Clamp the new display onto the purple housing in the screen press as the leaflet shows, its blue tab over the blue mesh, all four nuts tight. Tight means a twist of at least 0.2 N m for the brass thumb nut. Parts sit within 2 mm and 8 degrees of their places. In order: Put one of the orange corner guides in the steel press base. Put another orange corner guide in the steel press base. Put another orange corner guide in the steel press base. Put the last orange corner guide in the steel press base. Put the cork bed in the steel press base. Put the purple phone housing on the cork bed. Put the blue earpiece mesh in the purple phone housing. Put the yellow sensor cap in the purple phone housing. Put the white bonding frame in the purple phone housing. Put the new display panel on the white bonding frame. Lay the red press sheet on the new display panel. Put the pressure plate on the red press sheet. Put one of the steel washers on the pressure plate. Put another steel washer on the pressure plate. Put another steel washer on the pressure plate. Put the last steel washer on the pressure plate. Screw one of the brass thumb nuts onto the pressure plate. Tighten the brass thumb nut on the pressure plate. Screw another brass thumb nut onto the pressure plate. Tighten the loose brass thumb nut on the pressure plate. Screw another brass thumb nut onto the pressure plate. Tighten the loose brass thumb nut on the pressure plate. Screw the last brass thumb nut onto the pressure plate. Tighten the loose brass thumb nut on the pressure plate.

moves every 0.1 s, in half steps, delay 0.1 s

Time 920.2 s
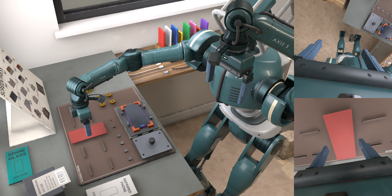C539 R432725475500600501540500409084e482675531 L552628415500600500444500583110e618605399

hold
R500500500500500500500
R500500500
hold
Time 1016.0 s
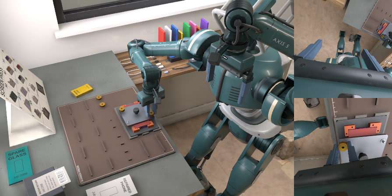C539 R502722494501600500417501444025e486681566 L552628415500600500444499583110e618605399

R500500500500386500500
R500500500500384500500
R500500500500382500500e498490502
R500500500500382500500
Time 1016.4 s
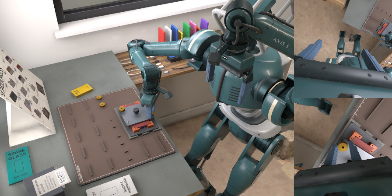C539 R502722494501600500489500401032e486680566 L552628415500600500444499583110e618605399

R500498500500384500500
R500498502500384500500
R500500500500384500500
R500500500500384500500
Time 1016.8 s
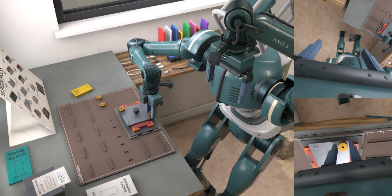C539 R502722494501600500570500428032e486680566 L552628415500600500444499583110e618605399

R500500500502384500500
R500500500502384500500e498492500
R500500500500384500500
R500500500500384500500
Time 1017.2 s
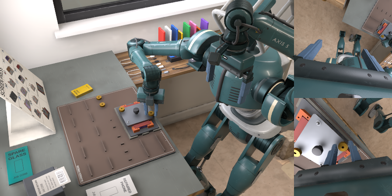C539 R502722494500600501600500508032e486679566 L552627415500600500444499583110e618605399

R500502500500382498500
R500500500500384498500
R500500500500384500500
R500500500500384500500
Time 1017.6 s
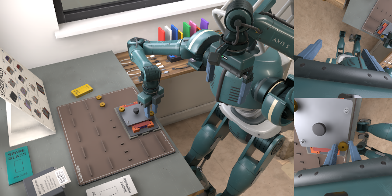C539 R502722494501600501557499582032e486679566 L552628415500600500444499583110e618605399

R500500500500384500500e500494502
R500500500500384500500
R500500500500382500500
R500500500500384500500
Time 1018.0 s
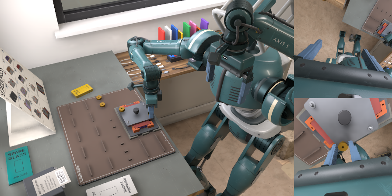C539 R502722494500600500474500596032e486678567 L552628415500600500444500583110e618605399

R500500500500384500500
R500500500500382500500
R500500500502384500500e498492500
R500500500502392500500
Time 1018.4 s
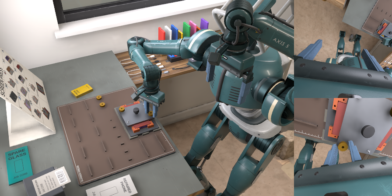C539 R502722494500600500409500541032e486677567 L552628415500600500444500583110e618605399

R500500500500432500500
R500500500500476500500
hold
hold
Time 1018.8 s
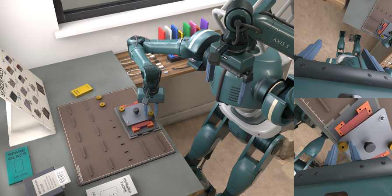C539 R502722494500600500400500500032e485677567 L552628415500600500444500583110e618605399

R500500500500542500468
R500500500500584500500
R500500500500600500500
R500500500500600500500
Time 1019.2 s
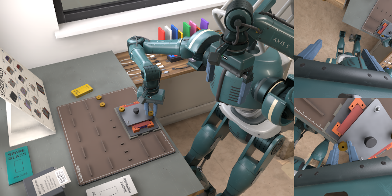C539 R502722494500600501408500539024e486678567 L552628415500600500444499583110e618605399

R500500500500600500500
R500500500500600500500e500498498
R500500500500600500500
R500500500500600500500
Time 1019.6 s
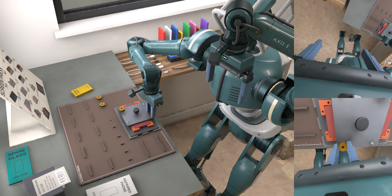C539 R502722494501600501460500592023e486678566 L552628415500600500444500583110e618605399

R500500500500600500500
R500500500500600502500
R500500500500600502500
R500500500500596500500e500498502
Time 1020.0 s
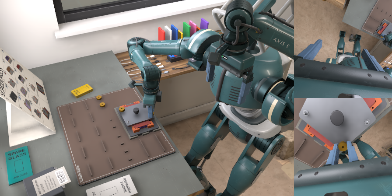C539 R502722494501600501534499594023e486679566 L552628415500600500444500583110e618605399

R500500500500582500500
R500500500500568502500
R500500500500562502500
R500500500500560500500
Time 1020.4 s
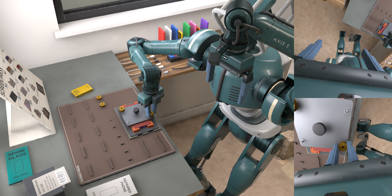C539 R502722494501600501581499559023e486679566 L552628415500600500444500583110e618605399

R500500500500558500500
R500500500500560500500
R500500500500560500500
R500500500500560502500
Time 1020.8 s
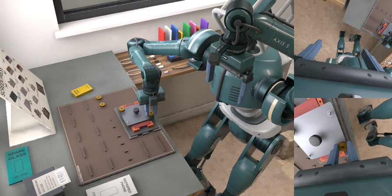C539 R502722494501600501598499518023e486680566 L552628415500600500444499583110e618605399

R500500500500560502500
R500500500500560500500e498494502
R500500500500560500500
R500500500500558500500
